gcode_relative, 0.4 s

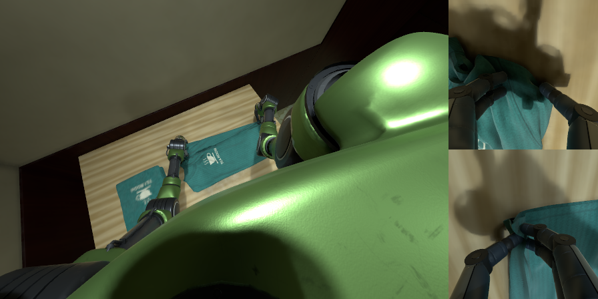R 443 -549 42, -22 1 -97, -97 6 22, 0, tips 0 -8 144, 12 4 146, -12 5 146. L 534 3 21, 0 0 -100, 96 -28 0, 46, tips 0 32 146, 12 -31 147, -12 -31 146. Base. Camera 82 -32 975, 31 -19 -93, -52 -85 0

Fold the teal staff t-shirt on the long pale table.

T2 G91 G1 X-0.5 Y0.5 Z-2.0 A0.0 B0.0 C0.0 S46.4
T2 M100 (middle) 0.0 -0.7 1.0
